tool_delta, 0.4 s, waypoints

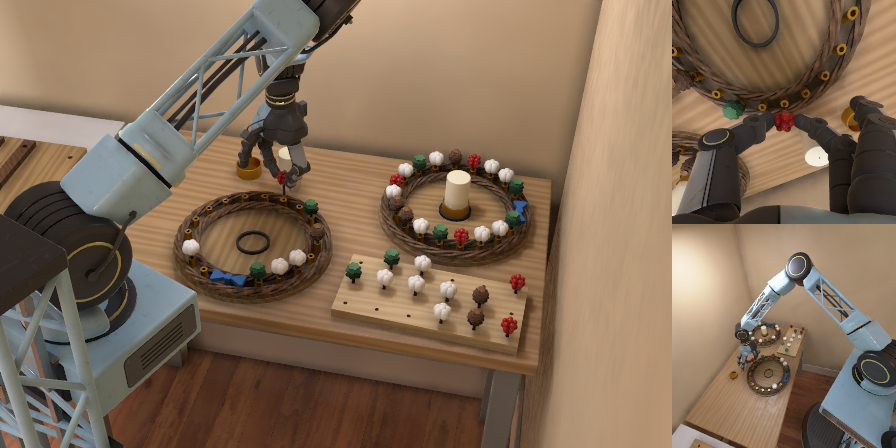R -102 1165 1575, 0 100 0, -68 0 73, 23, tips 0 -24 175, 30 95 176, 0 22 177, -30 95 176. Base. Camera 1271, 1 64 77, 100 -1 0

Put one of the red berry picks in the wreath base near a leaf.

R500500504500500500486t500521491i500501500m500468485r500500500 B500500500
